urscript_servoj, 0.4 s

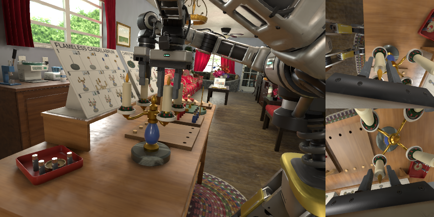R joints 105 20 -92 75 -77 97 -127, 505 -82 263, 0 0 -100, -5 100 0, 38. L joints 123 23 -107 108 -62 79 161, 365 47 250, 0 0 -100, 99 -12 0, 38. Torso joints 382. Base. Camera 186 566 340, 34 -91 -24, -93 -36 7
servoj([1.8400, 0.3519, -1.6018, 1.3053, -1.3424, 1.6912, -2.2230]) # right
rq_move(166) # right
servoj([2.1496, 0.4033, -1.8598, 1.8916, -1.0782, 1.3818, 2.8103]) # left
rq_move(168) # left
set_torso([0.382])
set_base([0.000, 0.000, 0.0000])

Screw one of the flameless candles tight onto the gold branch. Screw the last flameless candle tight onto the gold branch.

servoj([1.8503, 0.3518, -1.6175, 1.3048, -1.3294, 1.6824, -2.2849]) # right
rq_move(254) # right
servoj([2.1545, 0.4021, -1.8656, 1.8923, -1.0744, 1.3778, 2.8589]) # left
rq_move(255) # left
set_base([0.000, 0.000, -0.0002])
